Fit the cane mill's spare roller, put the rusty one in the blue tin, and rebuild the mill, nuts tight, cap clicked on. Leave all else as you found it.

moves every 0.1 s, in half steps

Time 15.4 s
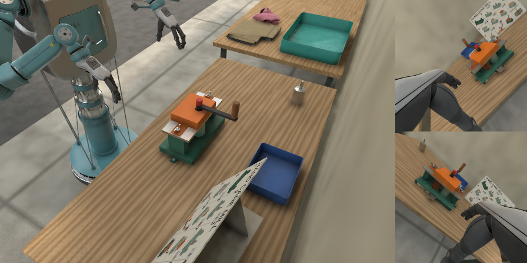C544 R417650452500600500583500444096t515488623i521606624m504606625e336628433 L471635522500600500417500556096t515512623i521394624m504394625e470608603

hold
R500506500e502516505 L500506500e498522495
R500522500e505546513 L501522498e493560486
R502538501e509570519 L501538498e491590479
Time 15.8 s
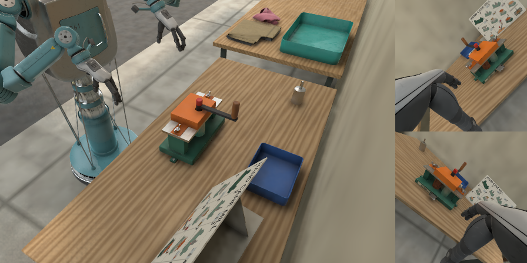C544 R417653452500600500583500444096t515488623i521606624m504606625e337633435 L471638522500600500417500556096t515512623i521394624m504394625e469614602

R501542498e512576518 L502542501e490596476
R500536500e513570516 L500536500e490586476
R500520500e512552518 L498520499e487568475
Re508528516 Le486540481
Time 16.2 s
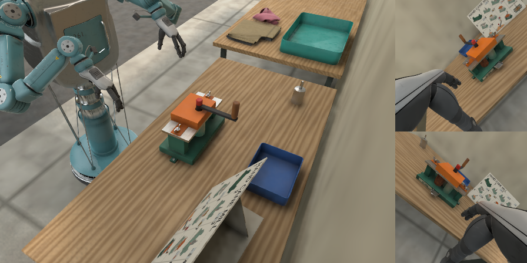C544 R417659452500600500583500445096t515488623i521606624m504606625e339647439 L471644522500600500417500556096t515512623i521394624m504394625e467632597

L499500502
hold
R499502502
hold
hold
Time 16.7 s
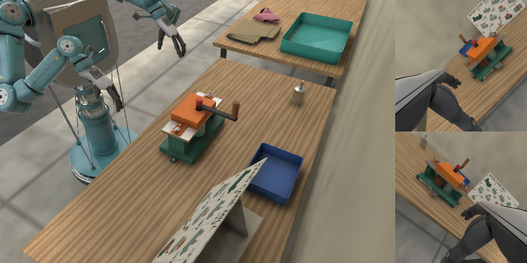C544 R417659452500600500583500444096t515488623i521606624m504606625e339648440 L471644522500600500417500556096t515512623i521394624m504394625e466634596

R500500500i501500500
Ri502500500m501500500
Rm502500500
Rm502500500
Ri501500500
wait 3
R512490514500490500500t500504501i500492501m500495500 L508494497500516500500t500496501i500505501m500505500e507486514
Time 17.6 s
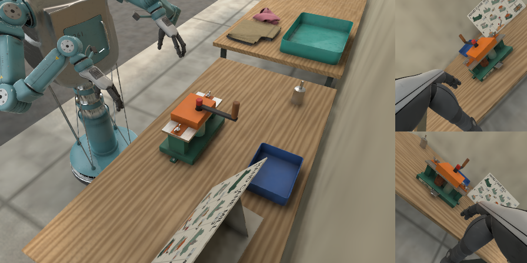C544 R417659452500600500583500444096t515488623i524605624m506606625e339648440 L471644522500600500417500556096t515512623i521394624m504394625e466634596

R521482528500480500500t500510501i500487501m500489500 L514490493500530500500t500490501i500510501m500511500e514472530
R527478535500478500500t500511501i500486500m500488500 L518488492500534500500t500489501i500512501m500512500e512474529
R527478535500478500500t500513500i500489500m500488500 L518486492500536500500t500487500i500512500m500512500
R527478535500476500500t500512500i500488500m500488500 L518486492498536499500t500488500i500511500m500512500
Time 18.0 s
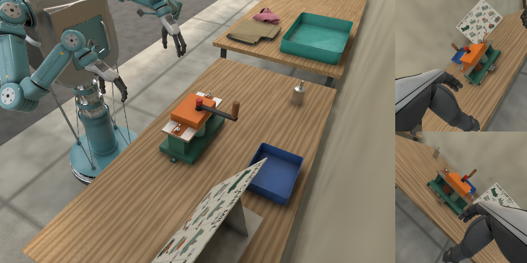C544 R422655459500600500591500458075t515501624i524589625m506593625e347647440 L474642520500600501433500574076t515499624i521408626m504407625e468629601

R527476535500476500500t500512500i500487500m500488500 L518488492497536501500t500488500i500511500m500512500
R527476535500476500500t500512500i500488500m500488500 L518488492499536502500t500488500i500511500m500512500
R527478535500476500500t500511500i500495500m500488500 L516486492500536500500t500489500i500511500m500512500
R527478535501478498500t500509500i500496500m500495500 L516488492500534500500t500490500i500512500m500512500
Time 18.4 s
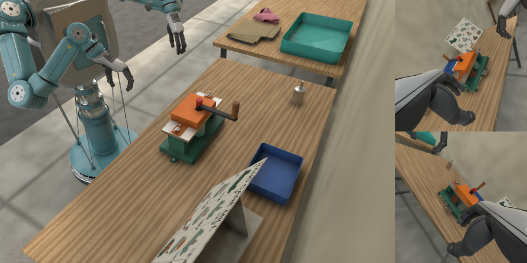C544 R427651465499600499596500473049t515514624i524576625m506579625e355645441 L478639519500600500452500588050t515486625i521421626m504421625e469627603

R527478535503478499500t500502500m500496500 L518488492500534500500t500491500i500506500m500505500
R527478535502476501500t500499500i500499500m500499500 L518488492498536499500t500497500i500504500m500504500
R527478535500476500500t500506499i500496499m500495499e535476499 L516488492498536499500t500497500
R527478535500476500500t500502500i500499500m500499500e531466493 L516488492500536500500t500498499i500504499
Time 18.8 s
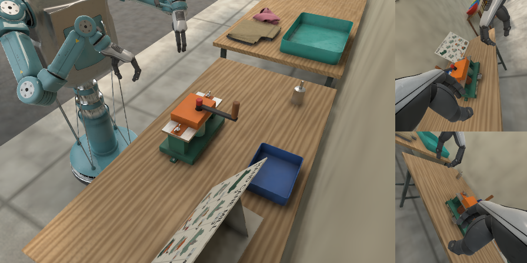C544 R434645474500600500600500492039t515519624i524573625m506573625e363641442 L482636517500600500481500598032t515478625i521430626m504430625e470625602

R527476533500478500500t500506499i500497499m500497499e531470498 L517486490500536500500t500491498i500507498m500504499
R527476533501478498500t500499500i500502500m500501500 L518486492500536500500t500499500i500499500m500501500
R527478535501476498500 L518488492500536500500i500497501m500499500
R527478535500476500500i500502501 L518488492500534500500
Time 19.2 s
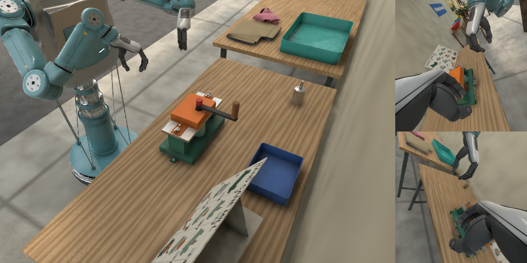C544 R440640482500600500599500510036t515522624i524572625m506572625e371636443 L486634515500600500508500600027t515474624i521431625m504432625e471621597

R527478535500476500500 L516488492500534500500m500499500
R527478535502478501500 L516488492501536498500
R527478535501478498500 L516488492501536498500
R526478532501478498500 L518486492500536500500
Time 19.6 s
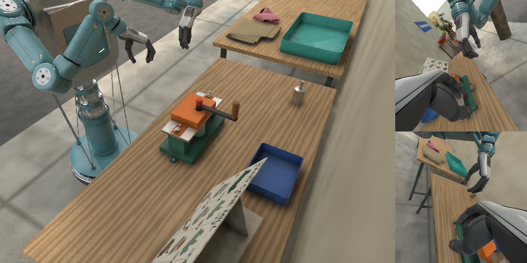C544 R446635489500600500596500527037t515521624i524573626m506573625e379632447 L489631513500600500534500594029t515475624i521431626m504430625e472617589

R521482528500480500500 L518488492500532500500
R513488516500488500500 L510494496500520500500
R504496506 L503498499
hold
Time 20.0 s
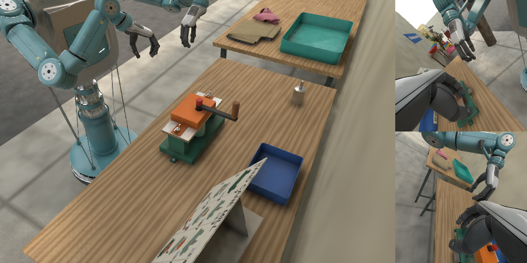C544 R449633493500600500593500536037t515521624i524573626m506573625e382629449 L492629512499600500549500587029t515475624i521431626m504430625e472613584

hold
hold
B505497501
B514491503
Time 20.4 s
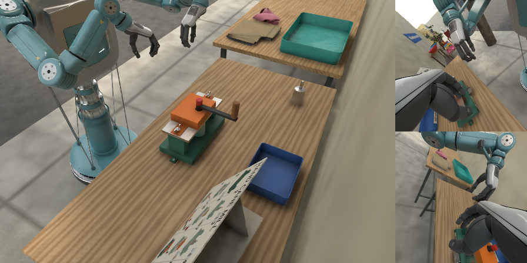C544 R449633493500600500593500536037t515521624i524573626m506573625e383629448 L492629512500600500548500588029t515475624i521431626m504430625e472613583

B524485504
B533480506
B541476507
B547472508
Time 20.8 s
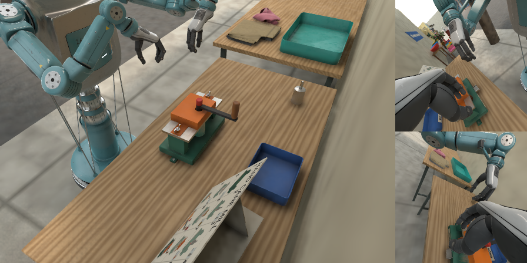C544 R455633482500600500593500537037t515521624i524573626m506573625e392629434 L498629502500600500547500588029t515475624i521431626m504430625e479613571

B551469509
B554467510
B555467510
B553468510
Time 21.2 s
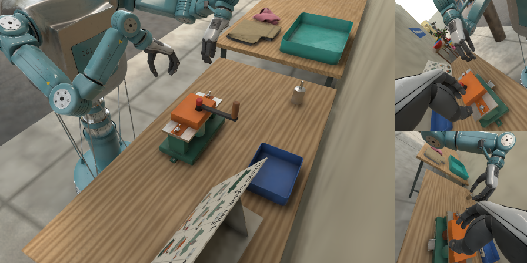C544 R469633460500600500592500540037t515521624i524573626m506573625e407629410 L511629481500600500544500590029t515475624i521431626m504430625e490613549

B550470509
B546472509
B540476508
B533480506
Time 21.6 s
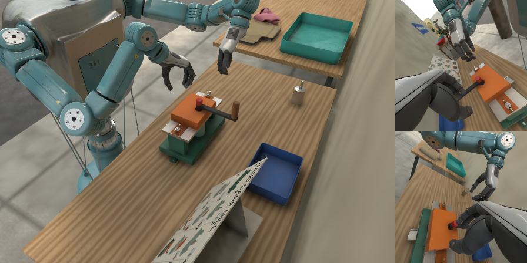C544 R485633438500600500590500543037t515521624i524573626m506573625e422629390 L526629461500600500541500591029t515475624i521431626m504430625e501613531

B524485504
B514491502
hold
hold
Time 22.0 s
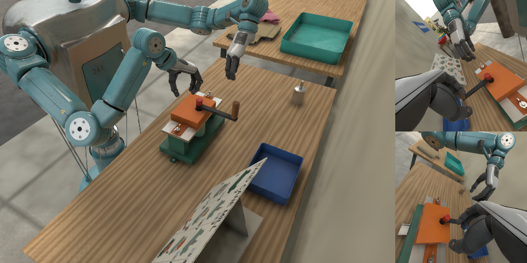C544 R489633432500600500590500544037t515521624i524573626m506573625e426629383 L530629454500600500541500591029t515475624i521431626m504430625e504613525

hold
hold
hold
hold
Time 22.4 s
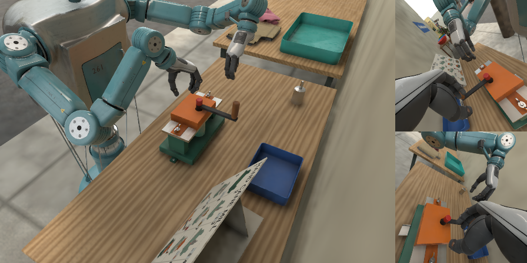C544 R489633432500600500590500544037t515521624i524573626m506573625e426629383 L530629455500600500541500591029t515475624i521431626m504430625e504613525

hold
R519508521500496500500e510484502 L490518472500504500500
R541516541500492500500e521468507 L479536441501508503500
R550524551500492500500e527468518 L473546424501510503500
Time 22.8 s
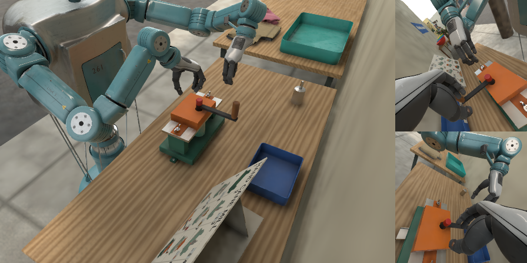C544 R493634437500600500589500546037t515521624i524573626m506573625e429626384 L528633449499600500543500590029t515475624i521431626m504430625e504614520

R550528551500492500500e528486531 L473548424501510503500
R539538542501492498500e517506531 L477554436502508501500
R526550526 L484558454500504500500
R511552511 L492560473498502499500
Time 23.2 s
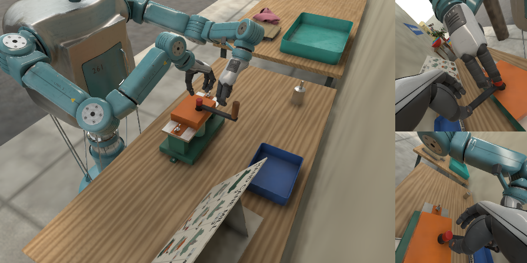C544 R501642445500600500586500551037t515521624i524573626m506573625e433626390 L523645435497600502549500587029t515475624i521431626m504430625e500617509

R503548503 L498562490
R500536500 L499548497
R500526500 L500536500500500500500
R499520502 L499526502
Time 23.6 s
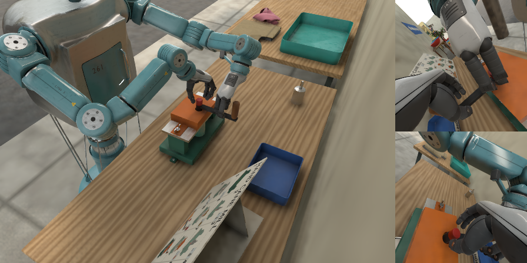C544 R502651446500600500586500551037t515521624i524573626m506573625e431630390 L522655434498600501549500587029t515475624i521431626m504430625e499622509

R500518500 L499522502
R500510500
L500504500
R500500500
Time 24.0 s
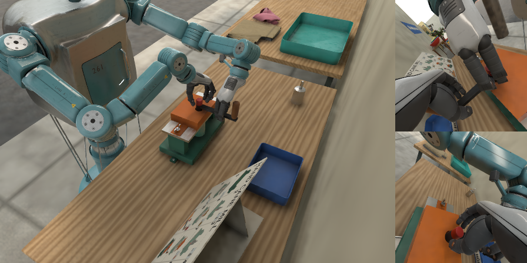C544 R502653446500600500586500551037t515521624i524573626m506573625e430631390 L522658434498600501549500587029t515475624i521431626m504430625e498623509

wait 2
Rt500505501i500494500m500496501 Lt500495500i500506500m500505500
Lt500489500i500512500m500511500
Rt500505500i500494500m500495500 Lt500496499i500503499m500501500
Rt500506500i500494500m500494500 Lt501487496i500509497m500504498
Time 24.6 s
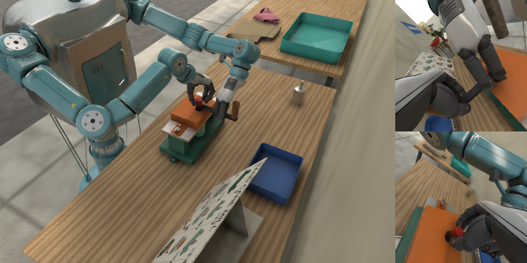C544 R502653446500600500586500551029t515525625i524568626m506569626e430631390 L522658434498600501549500587016t515469624i521438626m504437625e498623509

Rt500506500i500494500m500494500 Lt502478492i499514494m500506497
Rt500505500i500494500m500495500 Lt503473489i499518493m500510496
Rt500500499i500494500m500494500 Li499518493m500508497
Ri500499499m500494499
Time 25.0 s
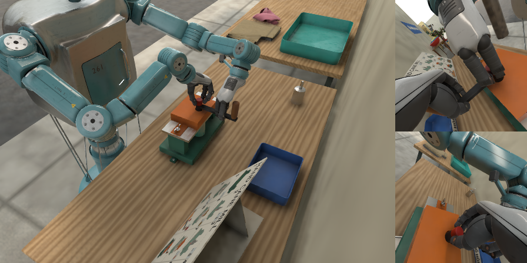C544 R502653446500600500586500551019t515528625i524561626m506562626e430631390 L522658434498600501549500587012t515466623i521439625m504438624e498623509

Rm500494499
Rt500506499i499495499m500498499
Rt501517496i498489498m500494497 Lm501508497
Rt502523493i498487496m500491495
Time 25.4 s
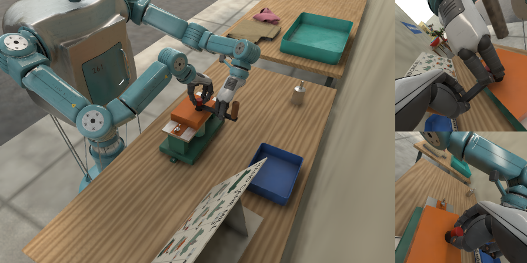C544 R502653446500600500586500551016t515529624i524560626m506559625e430631390 L522658434498600501549500587012t516465623i521439625m504438624e498623509

hold
Rt502522493i498487496m499491496
hold
Ri497488496
hold
R500498500
R501494498499498502500
R501488498
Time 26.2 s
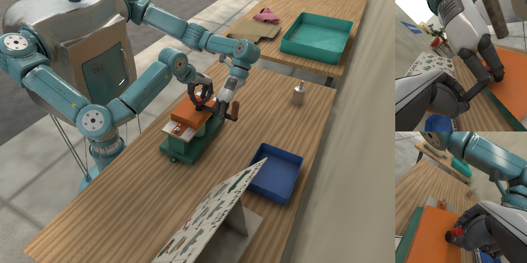C544 R502653446499600500586501551014t514530624i524559626m506559625e430631390 L523658434498600501549500587012t516465623i521438625m505438624e498623509

R500484500t504524491i497486494m500490495
R500480500t504527489i497484493m500488494
R498486499500500500500t504527490i497484494
R500486500
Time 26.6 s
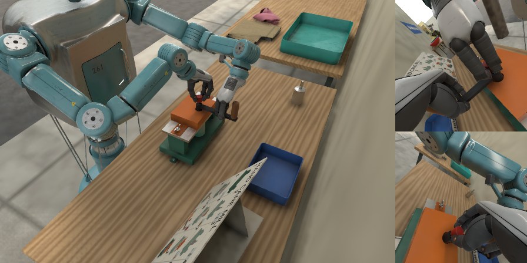C544 R502649446500600500586500551014t515530624i524560626m506559625e431629390 L522658434498600501549500587012t516465623i521438625m505438624e498623509

R500484500t503526490
R500480500t502524492i497485494m499490495
R500476500t502521493i498487495m499491496
R500478500
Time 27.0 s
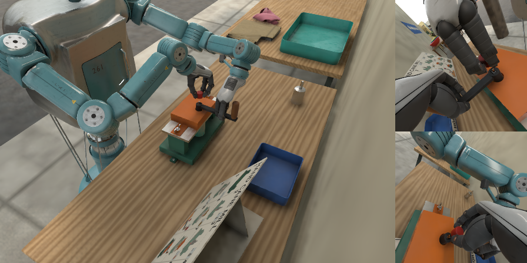C544 R502645446500600500586500551014t515530624i524559626m505558625e432627390 L522658434498600501549500587012t516465623i521438625m505438624e498623509

hold
R500498500
hold
hold
R462500486500498500500
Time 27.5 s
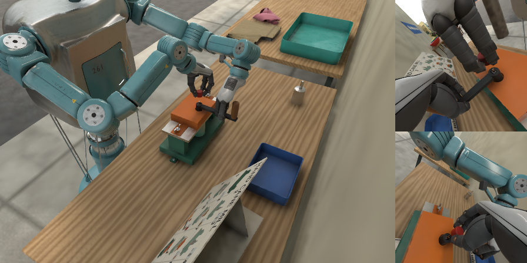C544 R501644446500600500586500552014t515530624i525559626m505558625e433626390 L522658434498600501549500587012t516465623i521438625m505438624e498623509

R425500473
R405500463500496500500t502522493i496487495m500490496
R399500462500494500500t503525491i496485494m500489495
R397502461t503528489i496484493m500488494
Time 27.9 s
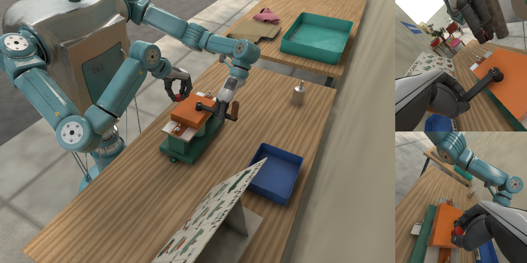C544 R481644438501600500584499554014t515530624i524559626m505558625e421632379 L522658434498600501549500587012t516465623i521438625m505438624e498623509

R395504461501496503500t503529488i497483493m500487494
R395508461501494503500
R399516462499494502500 Lt502476490m500509496
R415532469499494502500
